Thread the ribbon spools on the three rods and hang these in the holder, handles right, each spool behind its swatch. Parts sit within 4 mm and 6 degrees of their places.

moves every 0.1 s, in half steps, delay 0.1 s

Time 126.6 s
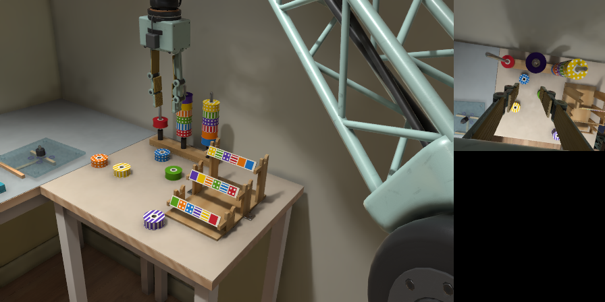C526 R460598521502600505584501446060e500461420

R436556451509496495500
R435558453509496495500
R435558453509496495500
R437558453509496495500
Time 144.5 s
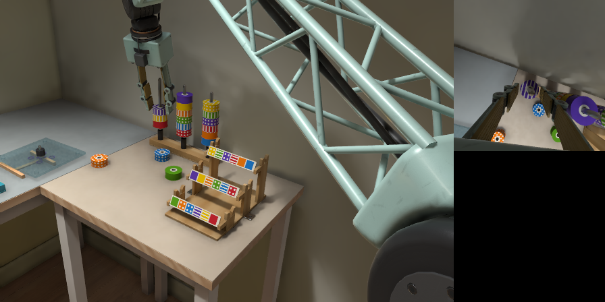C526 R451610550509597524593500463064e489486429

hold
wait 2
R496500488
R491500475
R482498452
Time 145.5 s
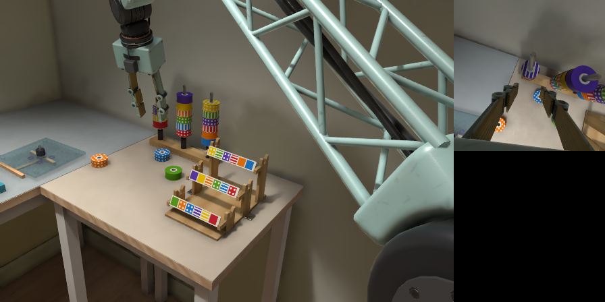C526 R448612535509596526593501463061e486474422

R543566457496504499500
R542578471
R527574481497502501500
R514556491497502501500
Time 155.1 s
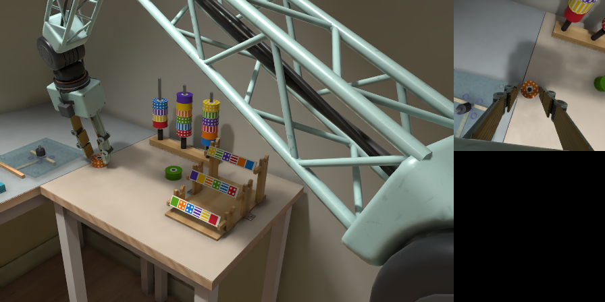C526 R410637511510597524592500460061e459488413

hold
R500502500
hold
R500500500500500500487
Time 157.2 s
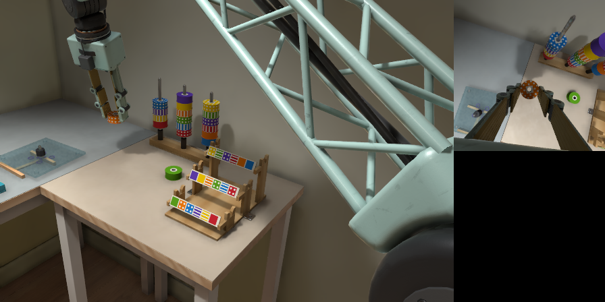C526 R424605523509597524592501462050e472472413

R549422545501498498500
R551426546
R550426548
R552432553500500500500
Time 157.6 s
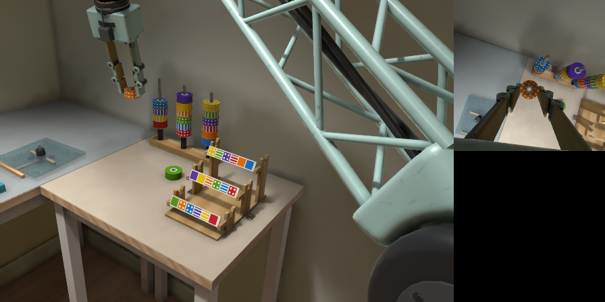C526 R435588533509597524593500463050e480467415

R556442559
R559464562
R554482558503498499500
R539496543
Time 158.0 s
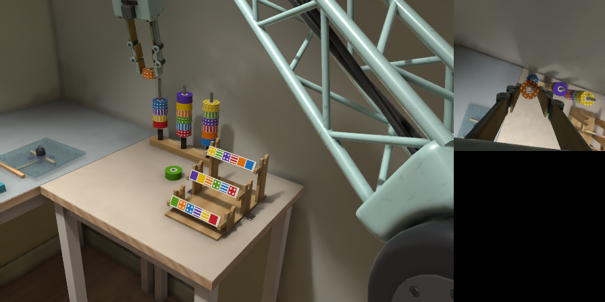C526 R447576545509597523593500463050e488469421

R521502528
R509502514
hold
hold
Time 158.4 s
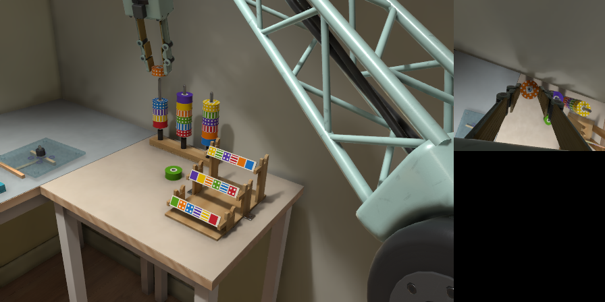C526 R451576551509597524593500464050e491473424

hold
R500508500
R500516500
R500522500
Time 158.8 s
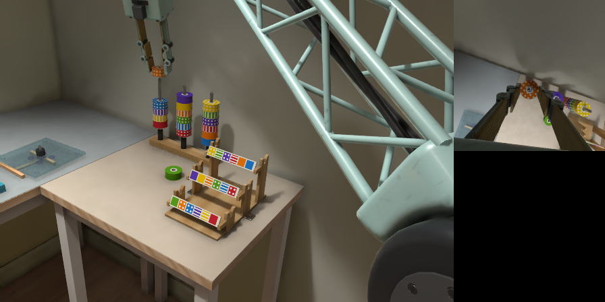C526 R451577551509596525593500464050e491473424

R501524498
R501526498
R500532500
R499544502
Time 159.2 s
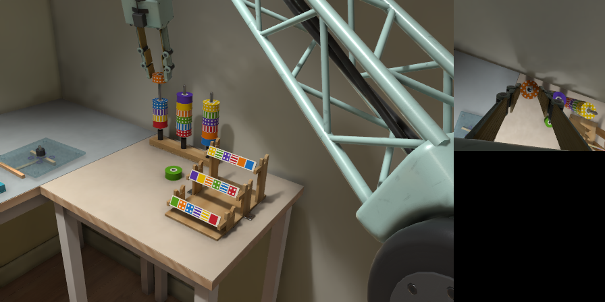C526 R452583550509596525593500463050e491474425

R500558500
R500560500
R498548499
R498532499
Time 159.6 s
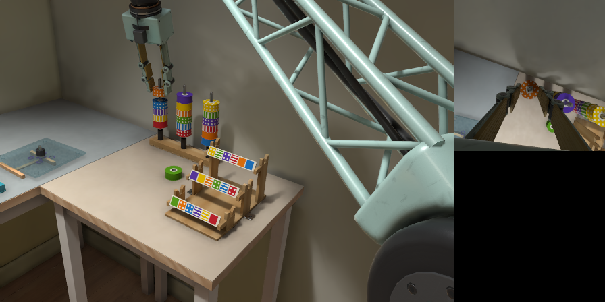C526 R452595550510597524593500463050e490479427

R500520500
hold
R500502500
hold
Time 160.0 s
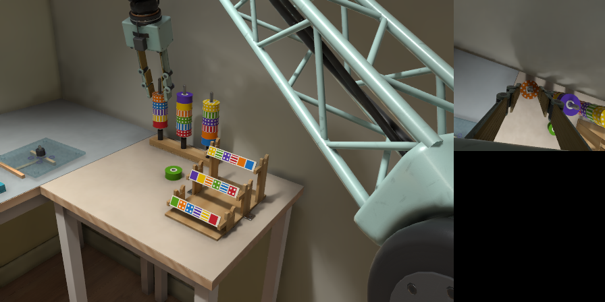C526 R451598550509596525593500464050e490481427

hold
R500500500500500500514
hold
hold
hold
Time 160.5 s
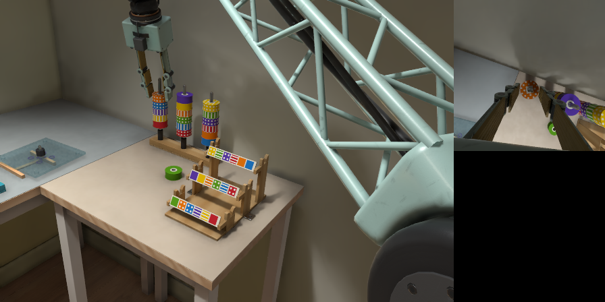C526 R451598550509596525593500464063e490481427

hold
hold
R496500488
R490500472
R480498447
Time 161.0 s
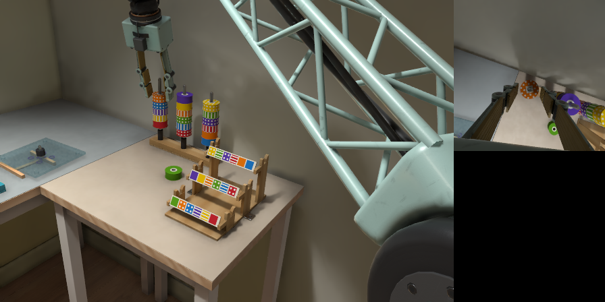C526 R451599550509597524593500463065e489480427

R477504424498500499496
R490514412498502499500
R511530412
R536546415
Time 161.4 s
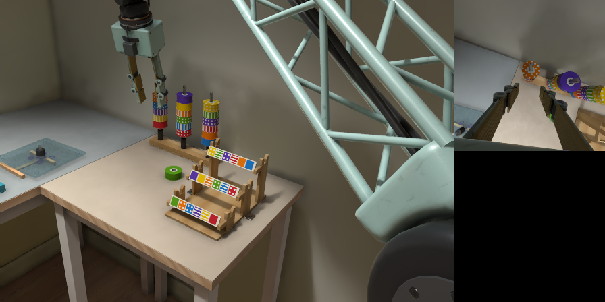C526 R447600535509596525593501463060e487467419

R548552418496502500500
R553556420
R553556422496502499500
R554556423496502499500
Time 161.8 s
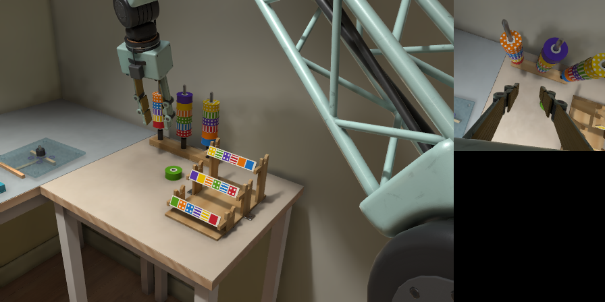C526 R457611517509596526593501462061e490456413

R551558426
R543566440496504499500
R530572458
R517558479
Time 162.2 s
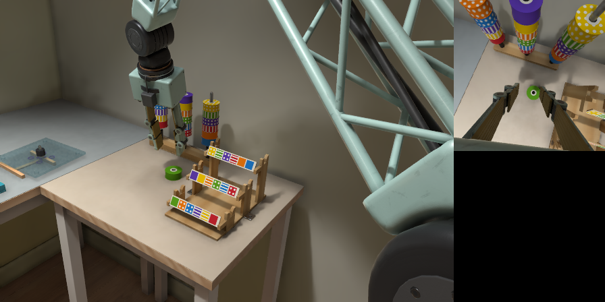C526 R467624501509596526592502461061e492452411

R507536492
R501516498
hold
hold
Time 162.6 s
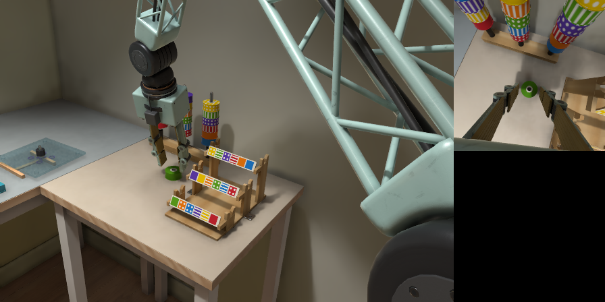C526 R469633498510596524592500460061e491457414

hold
R500508500
R500514500
R500524500
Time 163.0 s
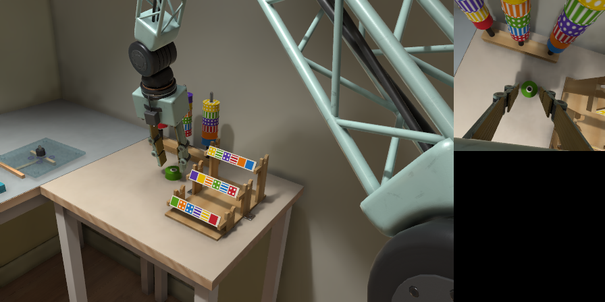C526 R469634498510597524592500460061e491457414

R500526500
R500522500
R500516500
hold
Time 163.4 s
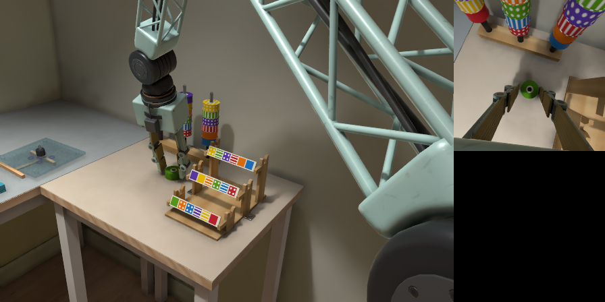C526 R469639498510597524592500460061e490461416

R500504500
hold
R500500500500500500487
hold
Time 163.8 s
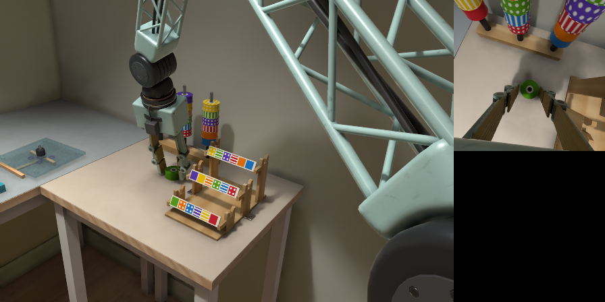C526 R469640498510597524592500460061e490462417

hold
hold
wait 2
R500490500500500500497
R500474500
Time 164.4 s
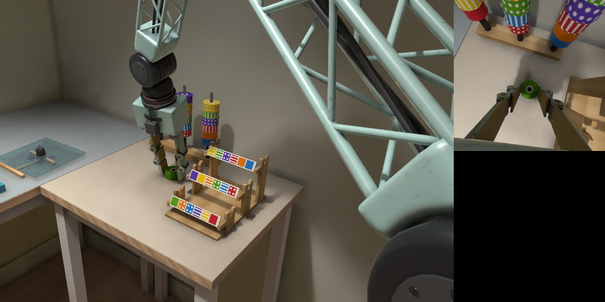C526 R469640498510597524592500460049e490462417

R499448502
R497430507
R490416524
R482414540
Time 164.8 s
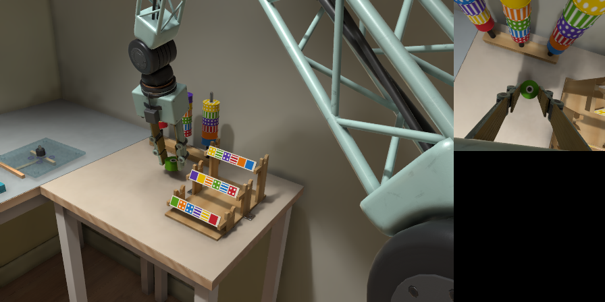C526 R469630499510596525592500460049e492455413

R475416552498498499500
R473422558
R471424562
R471422562
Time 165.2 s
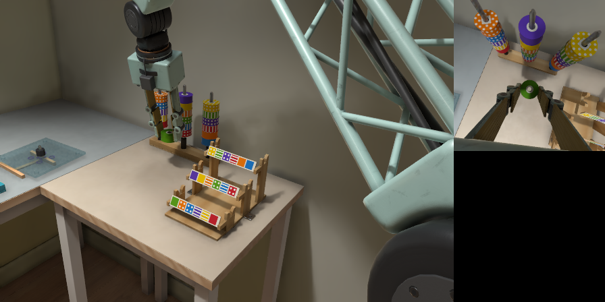C526 R464611509510597523592500461049e493451410

R470420564502498501500
R471424562
R471424562
R471426562502498501500
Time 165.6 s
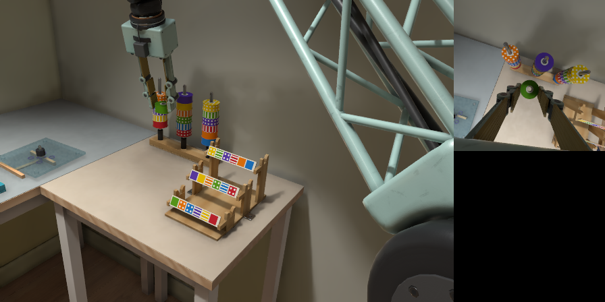C526 R458594522510597523592499462049e493452411

R474432571
R479444580
R487464581
R492482579504498500500
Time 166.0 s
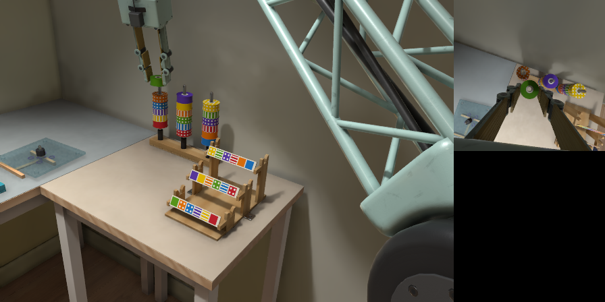C526 R452579537510597522593499463049e492460417

R497498561
R500504539
R502504518
hold
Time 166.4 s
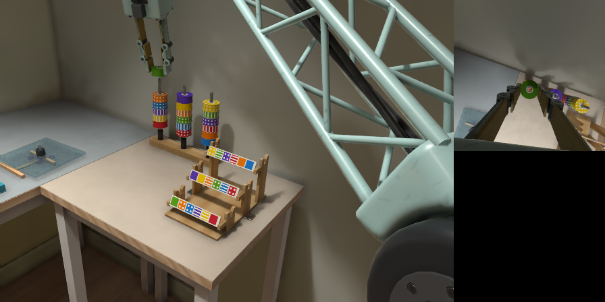C526 R451576549510597522593499463049e491474424

hold
hold
R500508500502500501500
R499516502
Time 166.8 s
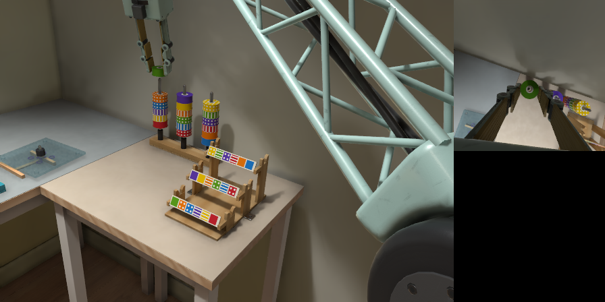C526 R451577550510597524593500463049e491473424

R499522502
R500524500
R501528498
R500534500
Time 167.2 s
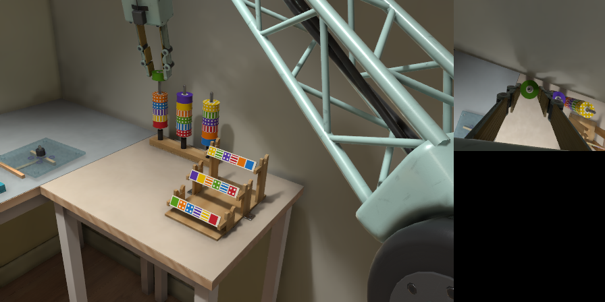C526 R451581550509597524593500463049e491474425

R499544502
R500546500
R500536500
R500520500
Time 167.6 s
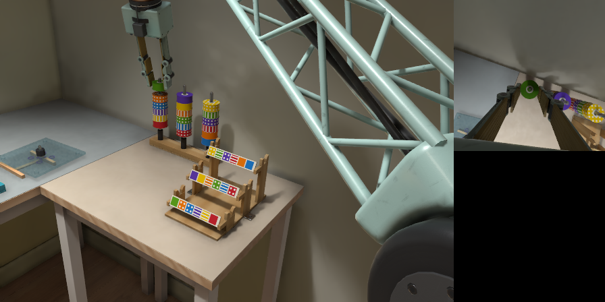C526 R451590550510597524593500463049e490478426

R500508500
R500504500
hold
hold
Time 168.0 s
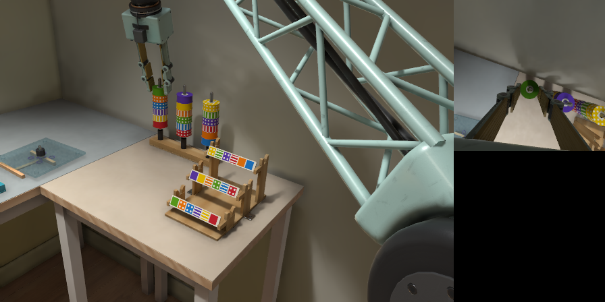C526 R451593550509597524593500463049e490478426

R500500500500500500515
hold
hold
hold
hold
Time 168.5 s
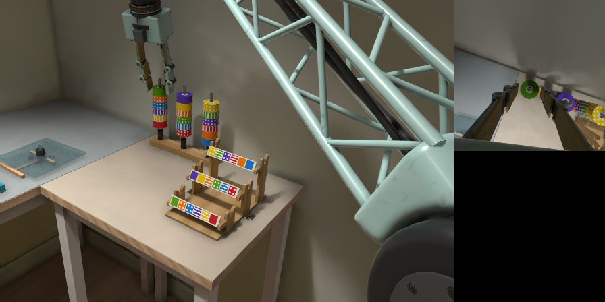C526 R451593550509597524593500463065e490478426

hold
R496500488
R489500474
R481498451503502499500
R478500437505504493470
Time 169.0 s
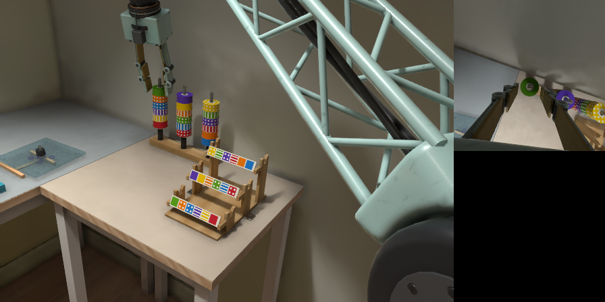C526 R450593548509597524593500463064e490476425

R485508434512510486500
R499518444521516480500
R517530453524518477500
R531538461524518477500
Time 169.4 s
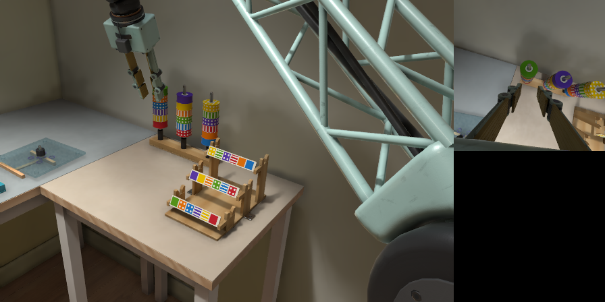C526 R448595535519593533590497457039e483464414

R539546468524518477500
R542548469525518475500
R544550470525518475500
R546550471525518475500
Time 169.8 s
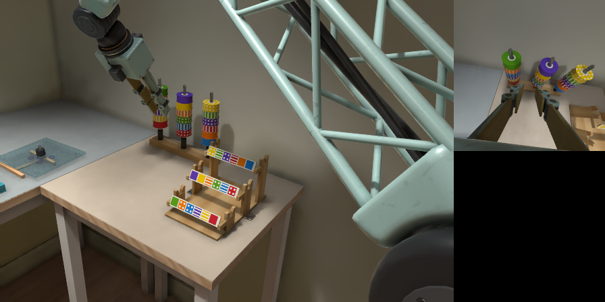C526 R456604527537581546583493445034e475464410

R546550471527520474500
R544550470527520474500
R545550468527520474500
R546550471527520476500
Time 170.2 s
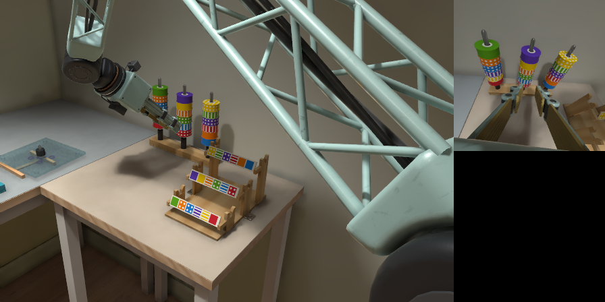C526 R465615520555564553574493433034e465474410

R544550477527518476500
R545550484527518474500
R545550494527520474500
R542548504525518475500
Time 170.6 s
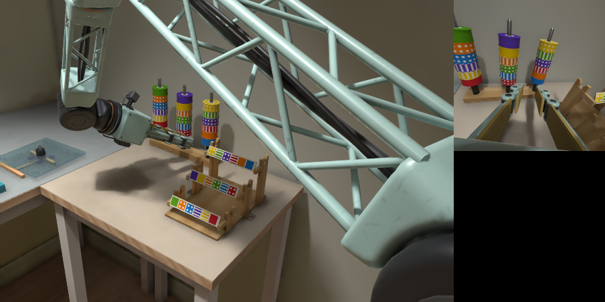C526 R475625515571544556563496423034e457493413

R536538508521514480500
R522526509514508486500
R511512504507504492500
hold
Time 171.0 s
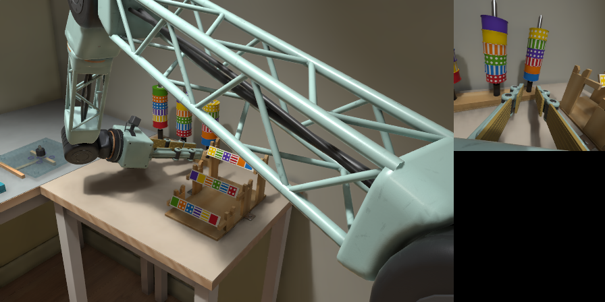C526 R482634516581526552554500416034e454514418

hold
hold
R507502505
R515504510
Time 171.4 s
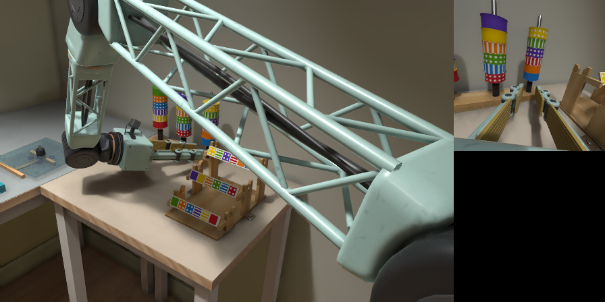C526 R483634516582524552554500416034e454516419

R522508515
R524508516
R526508517
R526508517
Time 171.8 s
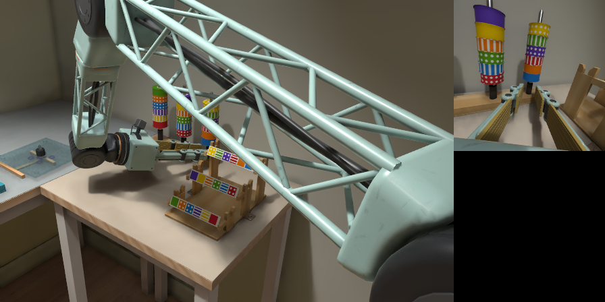C526 R487635519582524552554500416035e457517421

R522506515
R517504511
hold
R502502501
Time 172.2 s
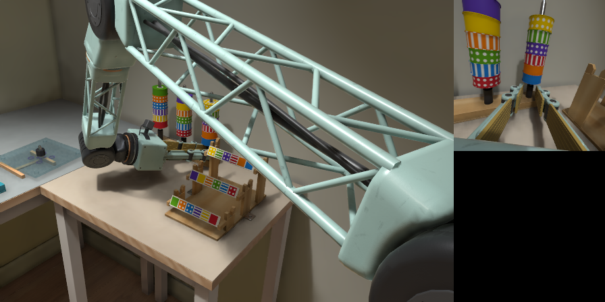C526 R491637522582524552554500416035e460518423

hold
R500500500500500500466
R500500500
hold
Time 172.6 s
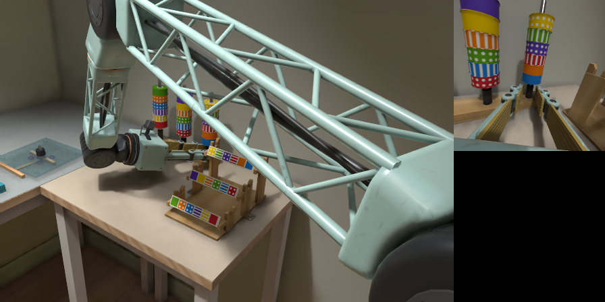C526 R492637522582524552554500416034e460518423

hold
hold
hold
hold
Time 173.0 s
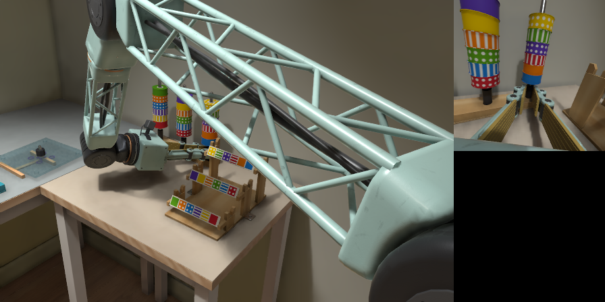C526 R492637522582524552554500416017e460518424

hold
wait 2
R500488500
R500474500
R499460497
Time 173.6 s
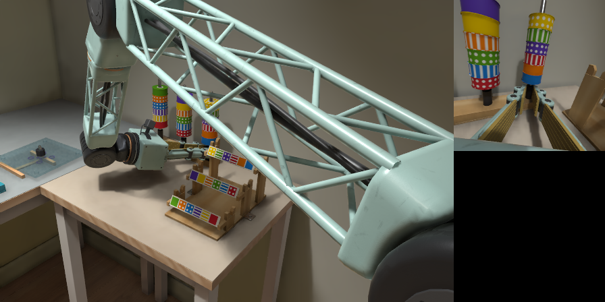C526 R492635522582524552554500416017e460518423

R495452491
R484448476494496500500
R472448461487490499500
R466442450481486499500
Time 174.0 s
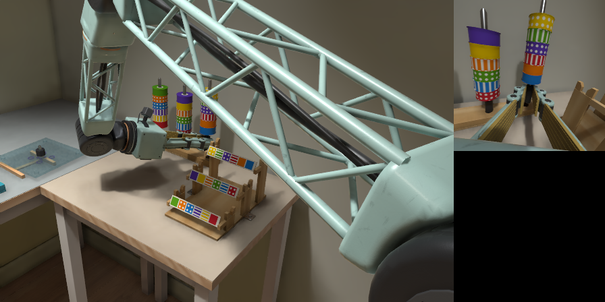C526 R489625519580526555557497418017e460507421

R464438445474482500500
R463436442471480502500
R461436441471480502500
R461438441470480499500
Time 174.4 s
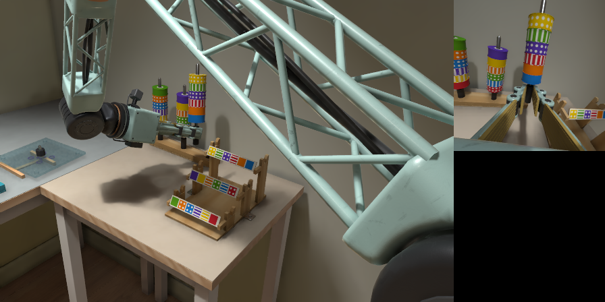C526 R481612506569536562571484431017e459482410

R461436441470482499500
R462436444470480501500
R463436442470480501500
R474440447471480502500
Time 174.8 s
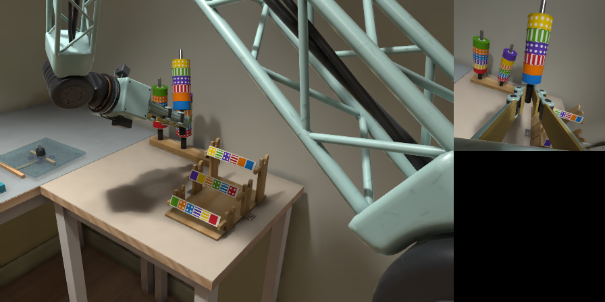C526 R473599494558549564581470449017e462458396

R485444451472478500500
R502450458470478499500
R517452464470478501500
R533458470471478502500
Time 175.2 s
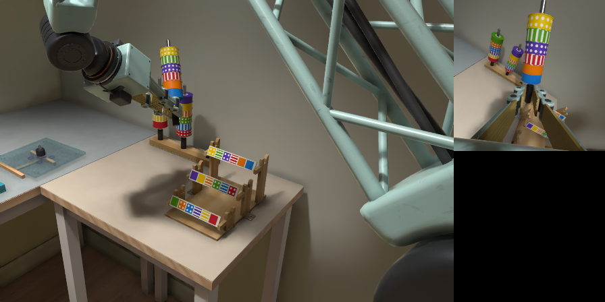C526 R471587483547562562588461472017e471438383

R550462477471478502500
R567466484471478502500
R581470487470478501500
R588472490471478502500
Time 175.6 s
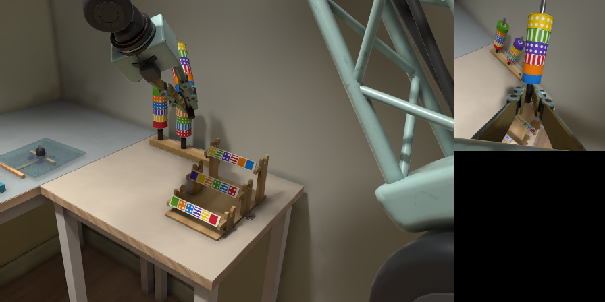C526 R483580478536575555591458497017e489421376

R587472492472478500500
R583474492474480500500
R574478493477482499500
R571480494479482498500
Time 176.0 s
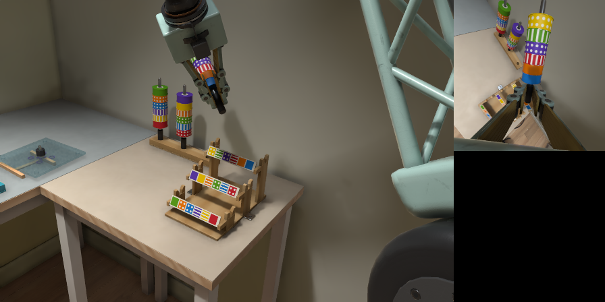C526 R501574476527586544590461521017e509411372

R569480493481484499500
R568478492481484499500
R565482494478482500500
R565486494478482500500
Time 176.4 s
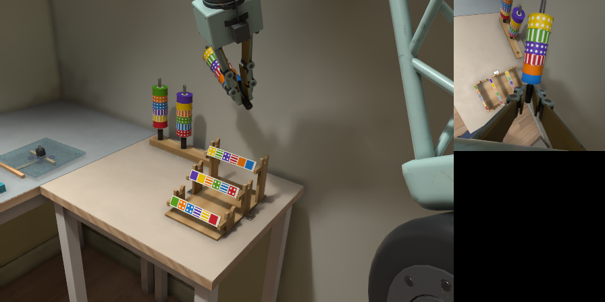C526 R516570474522592534585466539017e522406370

R565494494478482500500
R559508491477478499500
R553528491475476499500
R542548491473476498500
